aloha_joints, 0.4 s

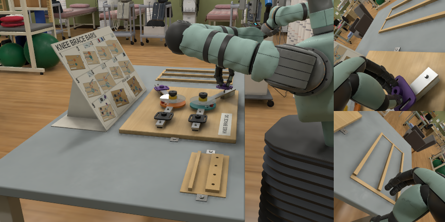R joints 84 121 -63 136 103 -55 52, 451 -339 117, 0 0 -100, 98 17 0, 50, tips 13 8 104, 20 70 105, 5 70 105. L joints 114 35 -78 126 101 -117 149, 429 -35 75, 0 0 -100, -100 10 0, 11, tips 13 -26 105, 20 -51 105, 5 -48 106. Torso joints 118. Base. Camera -96 1025 432, 56 -74 -37, -80 -60 -1
[1.985, 0.617, -1.356, 2.194, 1.770, -2.040, 2.592, 0.14, 0.013, -0.026, 0.105, 0.020, -0.051, 0.105, 0.005, -0.048, 0.106, 1.467, 2.115, -1.104, 2.370, 1.797, -0.965, 0.904, 0.62, 0.013, 0.008, 0.104, 0.020, 0.070, 0.105, 0.005, 0.070, 0.105, 0.118, 0.000, 0.000, 0.000]

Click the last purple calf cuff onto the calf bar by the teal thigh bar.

[1.940, 0.605, -1.383, 2.203, 1.697, -2.030, 2.595, 0.00, 0.013, -0.035, 0.102, 0.019, -0.046, 0.104, 0.005, -0.042, 0.103, 1.467, 2.115, -1.104, 2.370, 1.797, -0.965, 0.904, 0.62, 0.013, 0.008, 0.104, 0.020, 0.070, 0.105, 0.005, 0.070, 0.105, 0.118, 0.000, 0.000, 0.000]
